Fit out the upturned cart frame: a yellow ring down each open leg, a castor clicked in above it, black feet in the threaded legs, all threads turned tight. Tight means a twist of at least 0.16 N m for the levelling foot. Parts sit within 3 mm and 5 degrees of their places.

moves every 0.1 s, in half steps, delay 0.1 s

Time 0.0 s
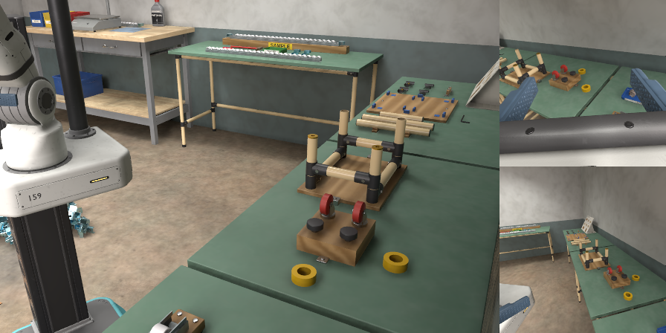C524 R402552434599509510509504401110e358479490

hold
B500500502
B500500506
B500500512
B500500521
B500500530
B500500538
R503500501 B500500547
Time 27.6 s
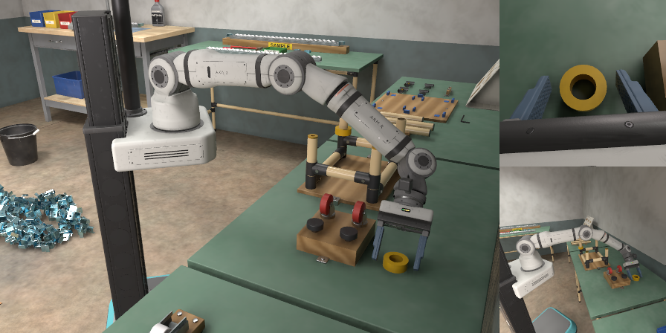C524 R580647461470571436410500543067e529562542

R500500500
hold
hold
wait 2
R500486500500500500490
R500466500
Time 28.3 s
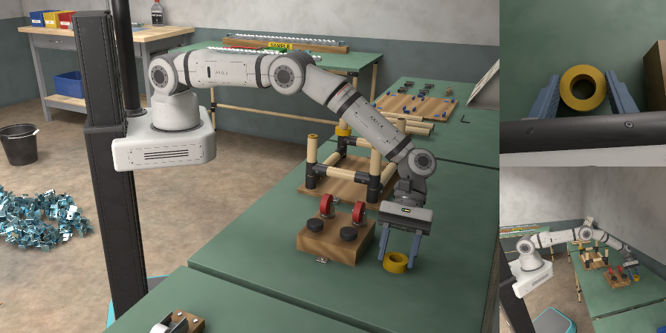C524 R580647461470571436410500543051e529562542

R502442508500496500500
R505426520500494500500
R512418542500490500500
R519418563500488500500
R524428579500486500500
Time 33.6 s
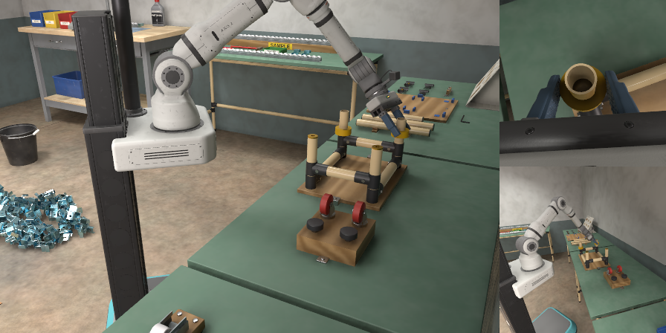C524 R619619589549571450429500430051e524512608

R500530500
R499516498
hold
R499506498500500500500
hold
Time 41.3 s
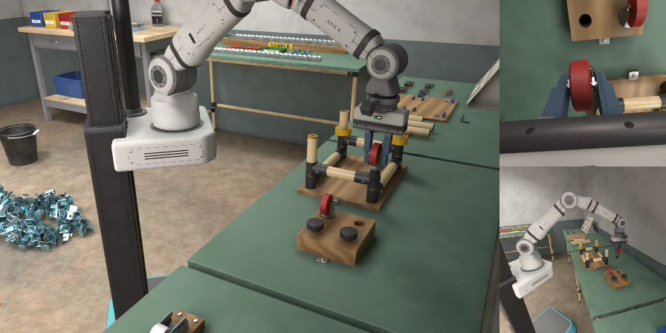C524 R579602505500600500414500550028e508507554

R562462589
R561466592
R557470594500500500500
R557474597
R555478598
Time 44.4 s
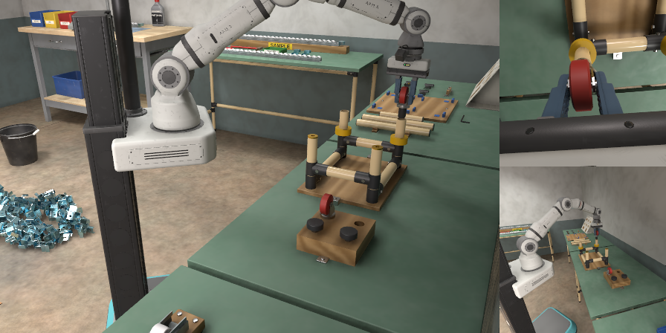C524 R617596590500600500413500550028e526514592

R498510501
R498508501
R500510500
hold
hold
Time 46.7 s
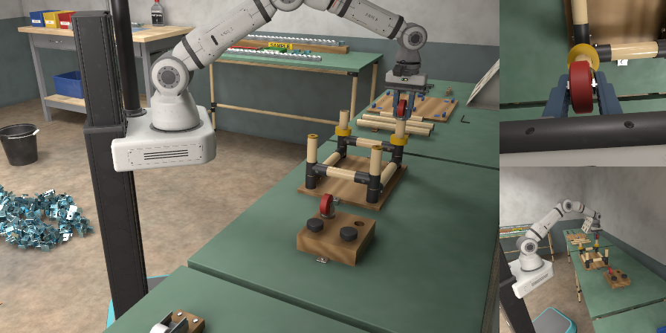C524 R617605590501600500413501549028e528517592

hold
hold
R500496500501500502527
hold
hold
R498500501
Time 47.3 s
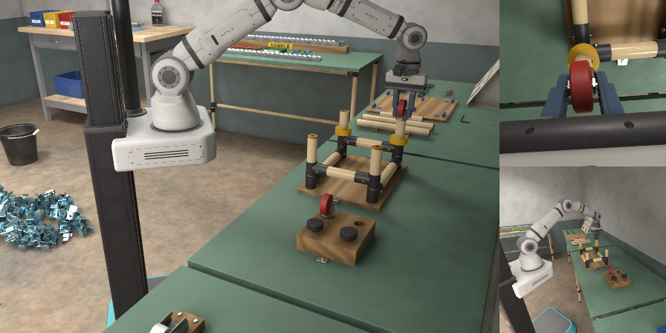C524 R617605590501600500413501549040e528517592

hold
hold
hold
hold
R500486500
R500466500
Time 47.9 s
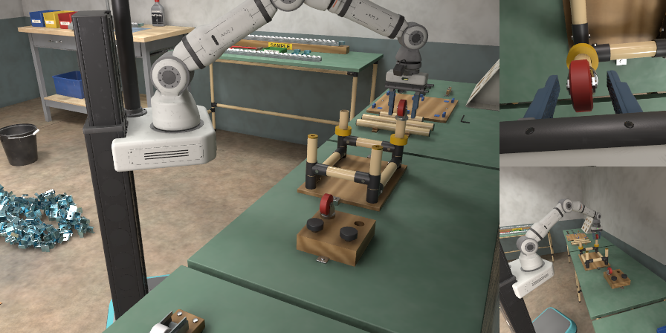C524 R616605590500600500413500549055e528517592

R500442500
R498426497499500498500
R491424473499500489500
R481434446499500478500
R470458423497500470500
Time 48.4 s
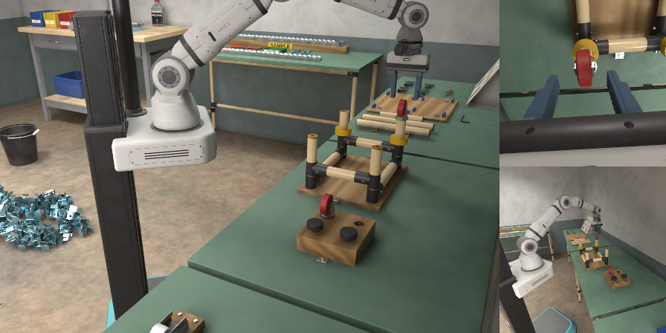C524 R616589586505600500413505549055e523511592

R465484417496500464500
R461504414493500463500
R457508412490502462500
R452510410487502464500
R448514408484502468503
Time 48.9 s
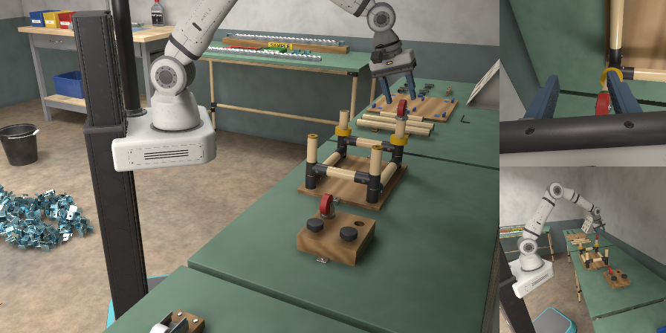C524 R606587564537593494420535549055e504493584

R444518408484502475500
R441522407481504483500
R436524410482504492500
R432526412483504503500
R429528414488506511500
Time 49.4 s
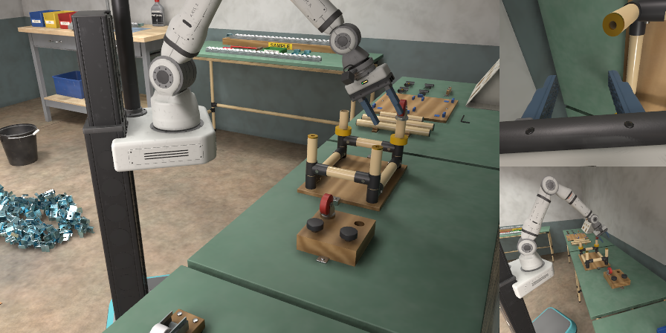C524 R591592540552583480428555543058e493486578

R427530415493506520500
R423534420501504527500
R422536422506502531500
R421536430512502534500
R423536438517502534500
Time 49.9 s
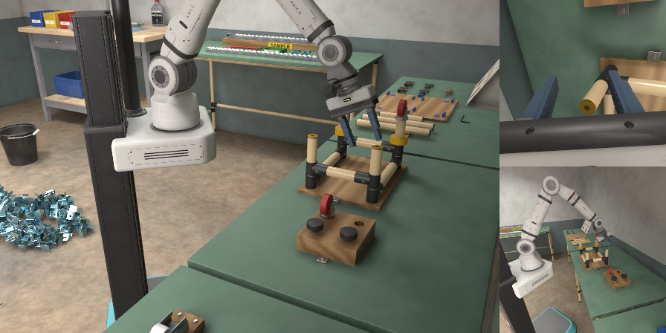C524 R570602516530593479419536546058e491488566

R426536443520502532500
R428538446522500531500
R432540453522500527500
R441540460519500521500
R459536472513500515500
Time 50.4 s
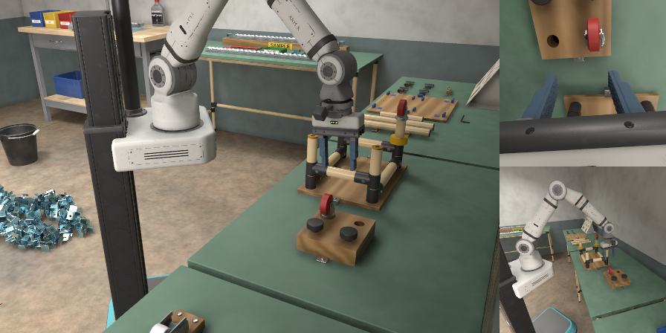C524 R553612503505600496413506550058e494496552

R476528486508500509500
R490516494
hold
R500500500
hold
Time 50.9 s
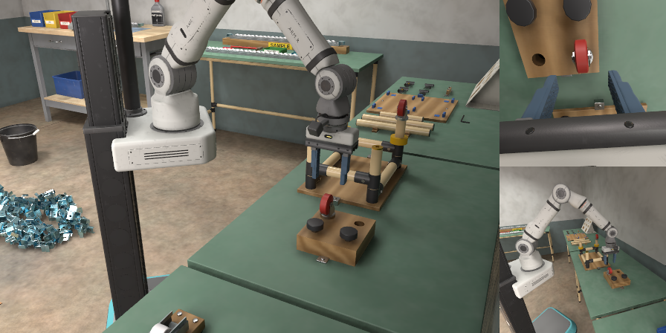C524 R549616500500600500413500550058e495499549

hold
hold
R500512500
R499530498500500500496
R499552498
R499566498
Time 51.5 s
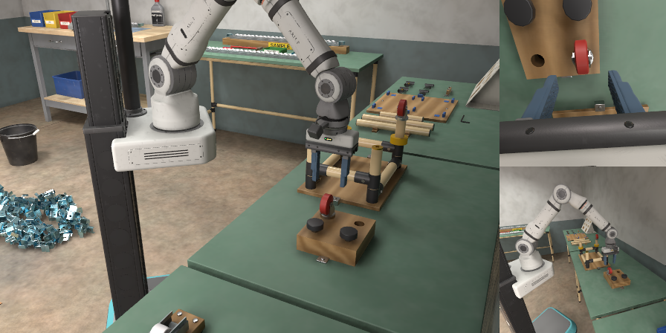C524 R549619500500600500413500550058e496500548

R500570500
R500566500
R500552500
R500534500
R500516500
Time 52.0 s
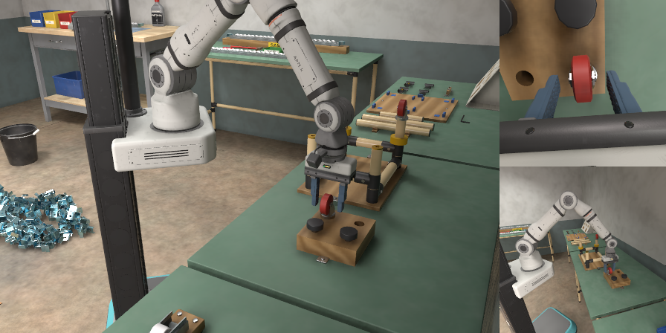C524 R549636500500600500413500550054e502510542

hold
hold
R500500500501500502465
hold
R500502500500500500500
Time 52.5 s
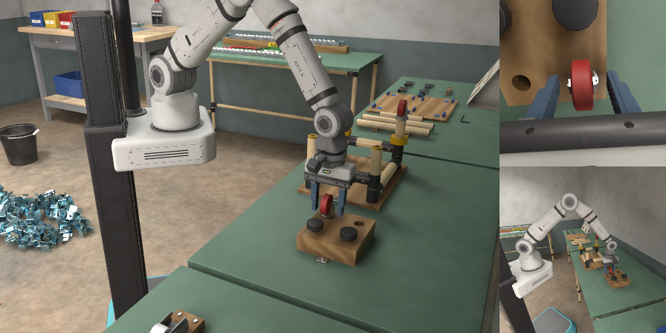C524 R549637500500600500413500550054e503510542

hold
hold
hold
hold
hold
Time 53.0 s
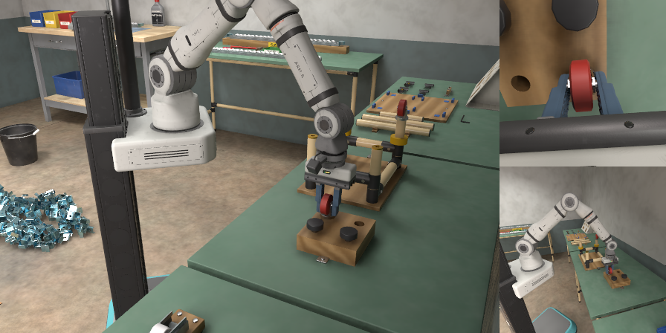C524 R549638500500600500413500550028e503510542

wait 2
R500484500
R500464500
R500438500
R500420504
R506406522
R513406548
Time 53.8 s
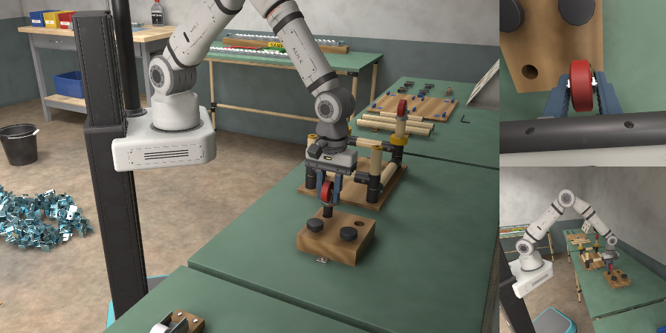C524 R550624501500600500413500550028e497501548

R522420572
R527436588
R529448596
R529454601
R528460603
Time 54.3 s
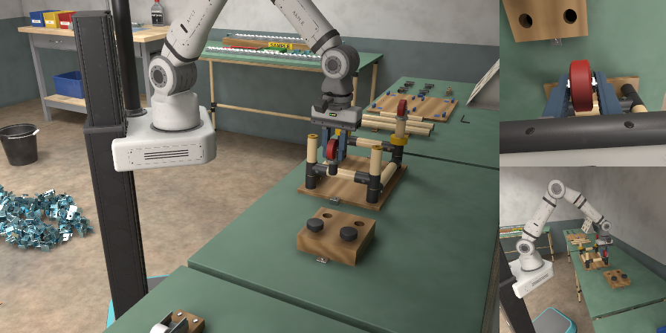C524 R555607519500600499413500550028e494492561

R529464605
R529468605
R532470606
R532472606
R530474607
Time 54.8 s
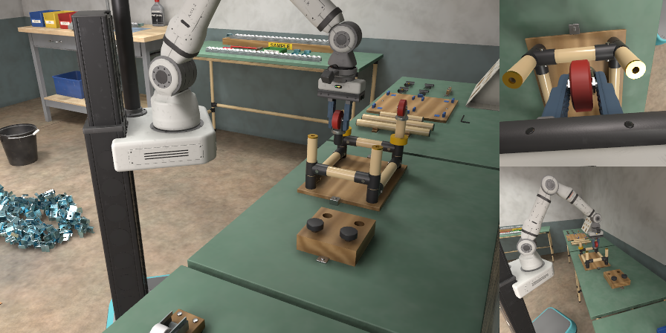C524 R562598547500600500413500550028e491486576

R530476607
R530478607
R533478608500498500500
R533480608
R533482608
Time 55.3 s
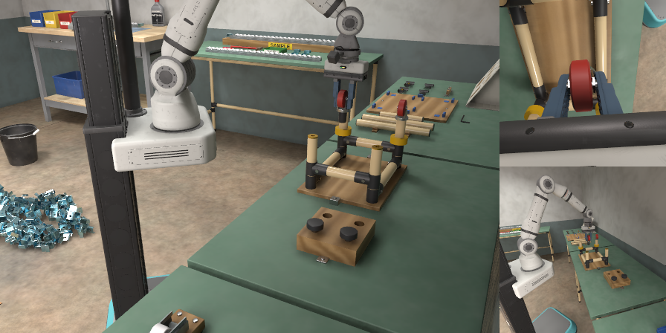C524 R570592575500600500413500549028e492484588

R531486609
R531490609
R530494607
R530500598
R527506584500500500500
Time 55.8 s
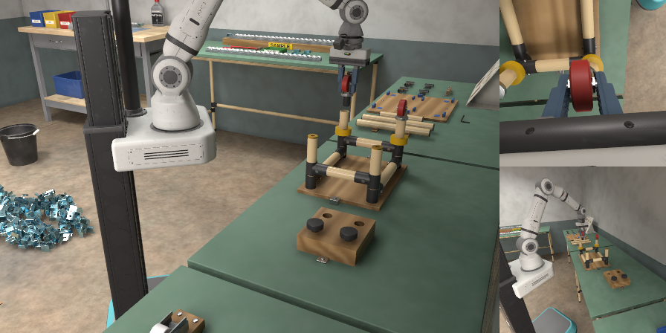C524 R577589604500600500413500549028e495486599

R517514559
R510518534
R502514512
R502504503
hold
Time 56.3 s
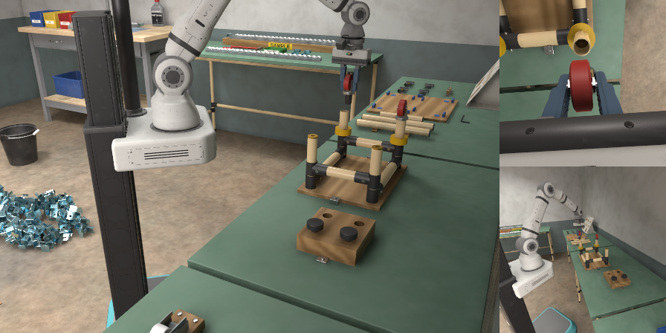C524 R581592618500600500413500549028e500489604

hold
R491500489
R485502478
R483504473
R484506475
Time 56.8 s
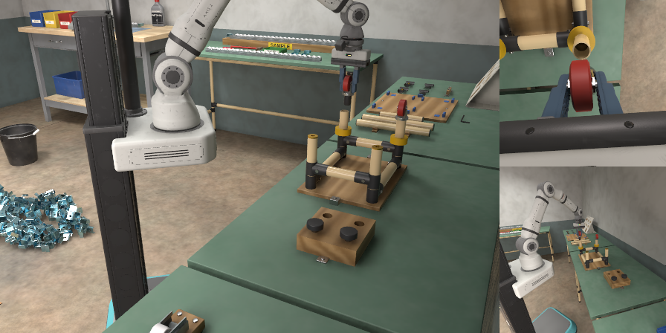C524 R580593616500600500413500549028e499489604

R488510484
R493512492
R498514497
R499514498
R500512500
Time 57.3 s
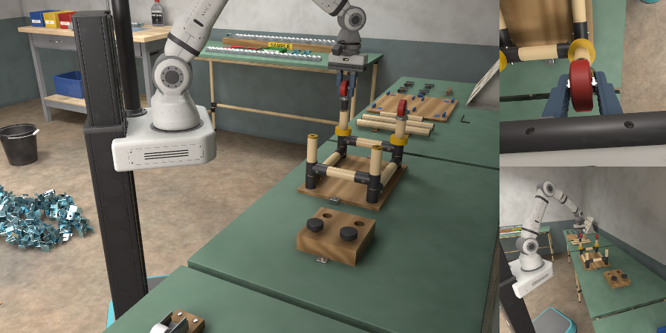C524 R578596612500600500413500549028e499488602

R500510500
R500508500
R500508500
hold
hold
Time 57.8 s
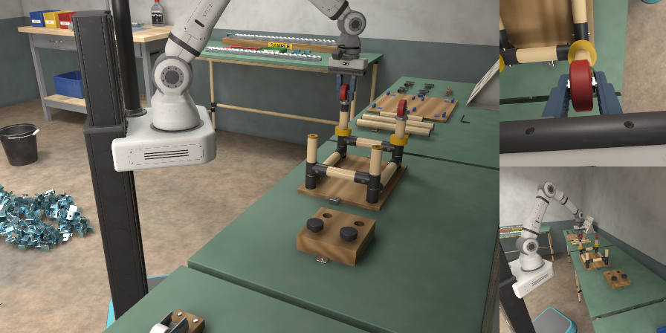C524 R578599612500600500413500549028e500489602

hold
R499512498
R499524498
R498534501
R498534501
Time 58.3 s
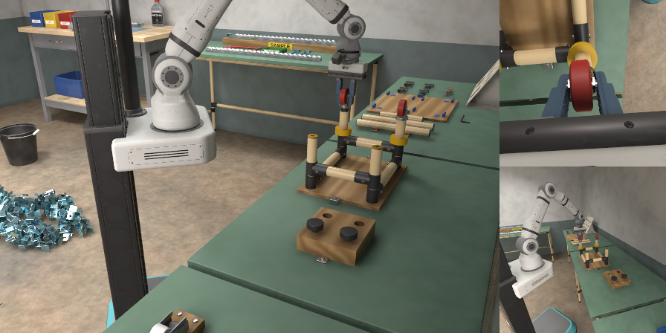C524 R578602612500600500413500549028e501490602

R498532501
R500528500
R500538500
R498542501
R498542501
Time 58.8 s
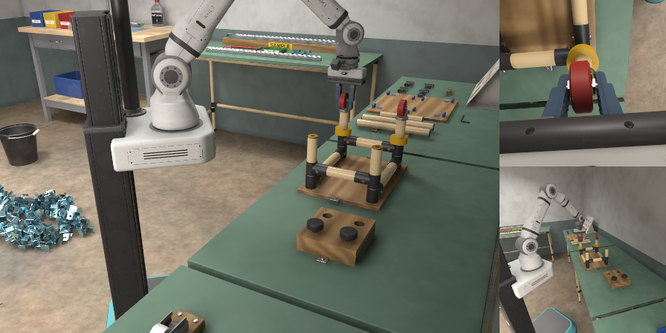C524 R578606612501600499413501549028e504492603

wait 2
R498526501
R498512501
R498502501
R498496501
R498494501
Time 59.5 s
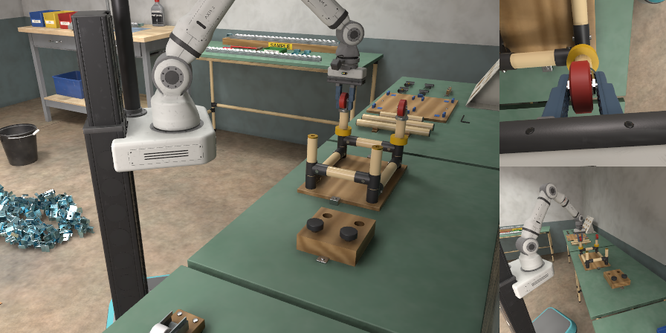C524 R578606612501600499413501549028e503492603

hold
hold
R498496501501500502527
hold
R498498501
hold
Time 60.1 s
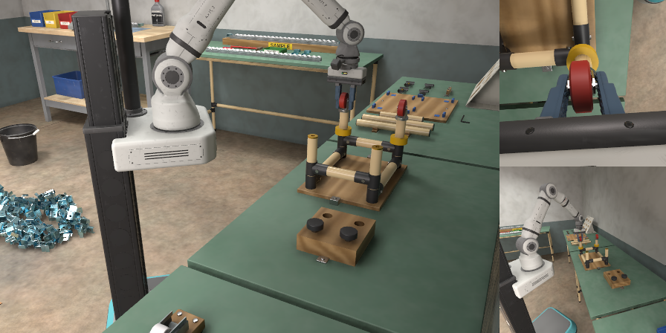C524 R578605612501600500413501549035e503491603

hold
hold
hold
hold
R502484499
R502466499
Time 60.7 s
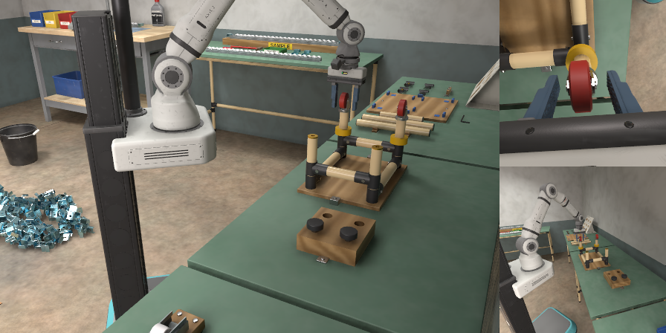C524 R577605612500600500413500549055e503491603

R500440500
R497426495
R491430468501498493500
R484448435501494486500
R476476408502492478500
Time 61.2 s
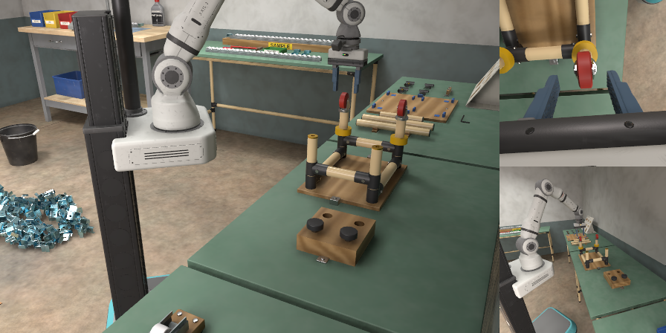C524 R577590608503600500412503548055e496486601

R473500398500490475500
R471516395497486474500
R472522394492484474500
R472524394488482475500
R472526394485480478503
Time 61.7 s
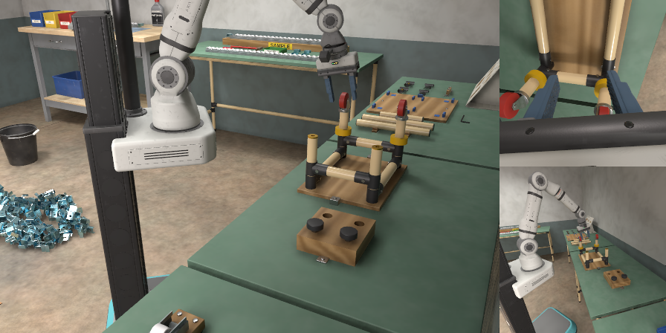C524 R570591581525597500410524537055e482479591

R471528395481478483500
R470532393477476488500
R468532394474476494500
R468534394472474500500
R466534395473472509500
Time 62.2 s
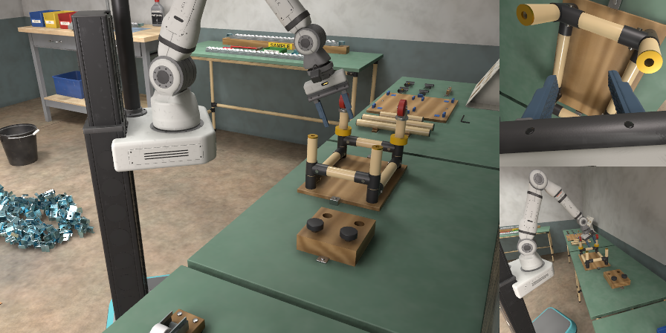C524 R563599553538592489409539512058e479479583

R466536395476472514500
R466536395481474520500
R464538396488476523500
R463538397493476525500
R462538400499478526500
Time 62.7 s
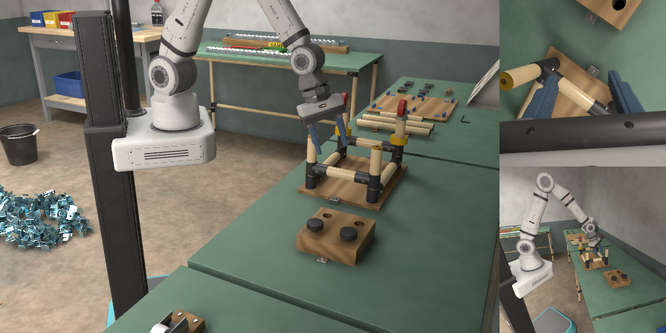C524 R554609523526595482404523482058e486485568

R463538402505480525500
R464540403509484525500
R464540403514486524500
R465538405516488521500
R467534413516490516500
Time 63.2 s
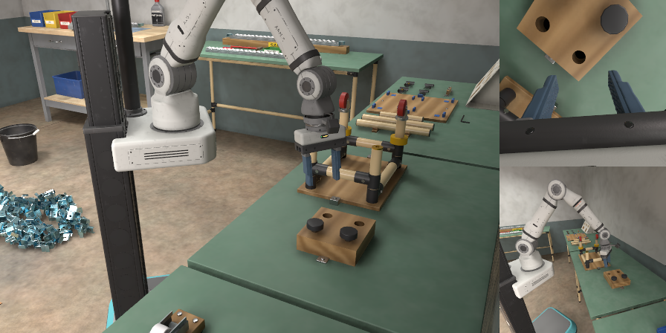C524 R544620497507600493405504469058e492497548

R471528424512492514500
R480520445508496509500
R488514463505498504500
R494508481
hold
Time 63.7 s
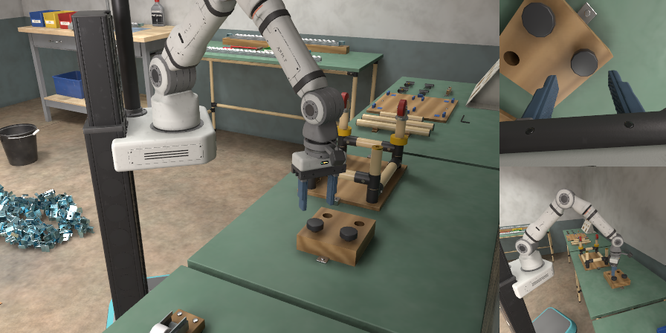C524 R540625484500600501406500465058e493506538

hold
hold
hold
R500514500
R501532502
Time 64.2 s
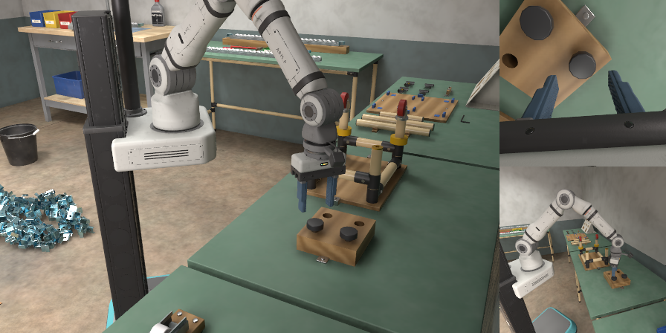C524 R540625483500600500406500465058e493506537

R501550502
R500554500
R500548500
R500536500500500500474
R500520500
